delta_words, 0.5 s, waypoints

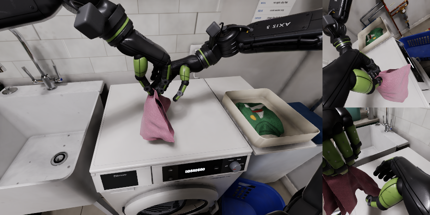R 18 261 354, -38 76 -53, -81 0 58, 50, tips 15 15 124, 21 79 125, 4 80 125, -13 80 122, -28 82 109. L -18 201 286, 0 100 1, -97 0 -25, 0, tips 15 -41 123, 22 -55 125, 4 -56 124, -12 -51 122, -28 -53 109. Base. Head -18 42. Camera 1318, 0 67 74, 100 0 0

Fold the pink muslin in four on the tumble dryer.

R left 10 down 21 near 14 tipaway 0 close 2t500501500i500499500m500499500r500497500l500497500 L right 0t501491497i499507497m500502499r500500500l500500500 B500500500
